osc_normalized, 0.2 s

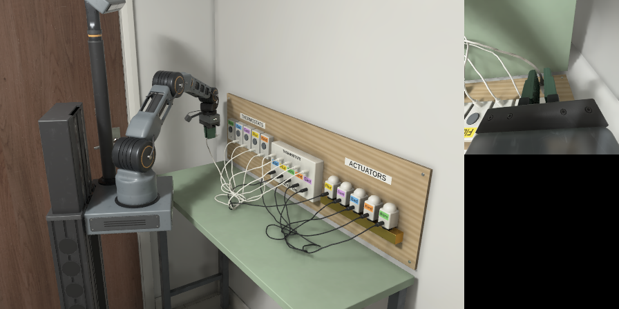R 346 493 181, 3 1 -100, -48 88 -1, 11. Base. Camera 246 -1516 837, 9 93 -35, 99 -10 0

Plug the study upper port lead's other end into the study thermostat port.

[0.107, 0.071, -0.076, 0.000, 0.001, -0.054, 1.00, 0.000, 0.000, 0.000]
